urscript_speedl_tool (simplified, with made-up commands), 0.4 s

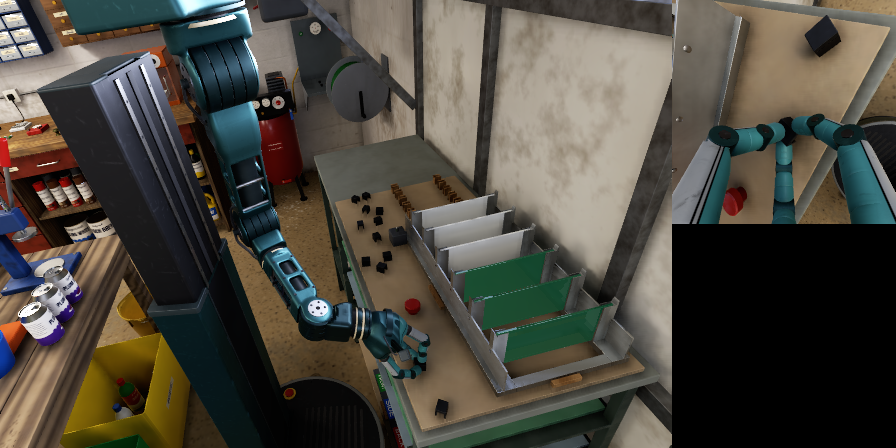R 73 723 517, 57 82 -1, -82 57 2, 13, tips 0 -8 148, 16 9 152, -15 9 152. Base. Camera 766, -8 57 82, 99 14 0

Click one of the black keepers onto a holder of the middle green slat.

speedl(in_tool([-0.036, -0.151, -0.075, 0.00, -0.09, -0.11]), a=5)
rq_move(255)
set_thumb([0.000, 0.000, 0.000])
set_index([0.000, 0.000, 0.000])
set_middle([0.000, 0.000, 0.000])
set_base([0.000, 0.000, 0.000])
